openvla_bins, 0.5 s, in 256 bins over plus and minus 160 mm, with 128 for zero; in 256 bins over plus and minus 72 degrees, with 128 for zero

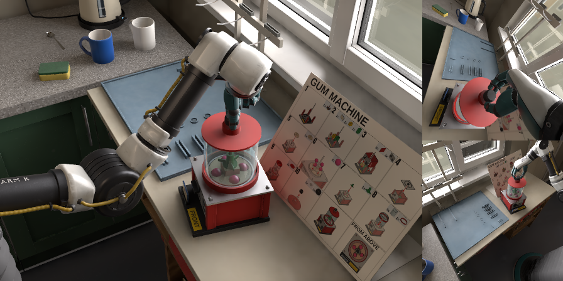R 47 -50 1100, -2 74 67, 3 -67 74, 28, tips 15 23 125, 24 68 125, 6 64 126, -10 40 66, -21 39 60. Base. Camera 969, 0 -75 -66

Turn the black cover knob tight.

128 129 128 126 162 159 23 128 137 126 127 123 127 128 125 126 128 128 125 129 129 124 128 128 128
